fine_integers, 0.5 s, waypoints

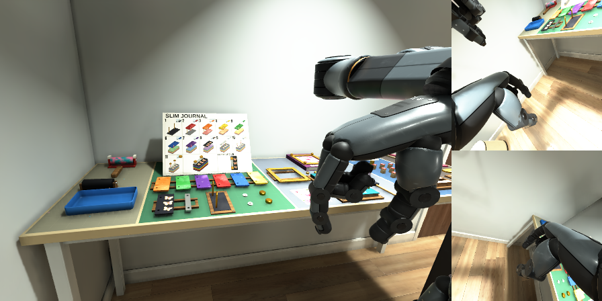R 623 -13 262, 3 -4 -100, 75 -66 5, 22, tips 17 19 123, 26 73 125, 6 44 75, -13 41 67. L 511 72 125, -8 -2 -100, -81 59 5, 22, tips 17 -19 123, 26 -73 125, 6 -44 75, -13 -40 67. Base. Camera 821 97 389, -41 -87 -29, -91 41 4
62252,-1289,26189,28172,12687,110,2235,1676,1945,12336,2588,7287,12506,560,4372,7462,-1313,4055,6680,51064,7173,12548,13895,-27278,-202,2237,1675,-1946,12336,2589,-7297,12503,560,-4369,7459,-1309,-4011,6681,0,0,0

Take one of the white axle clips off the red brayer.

62336,-1435,26099,28236,12567,110,2234,1710,1881,12357,2608,7305,12510,560,4370,7450,-1307,4084,6651,51136,7071,12555,13887,-27272,-228,2237,1711,-1881,12357,2609,-7314,12506,560,-4367,7448,-1308,-4008,6614,10263,-785,-1549
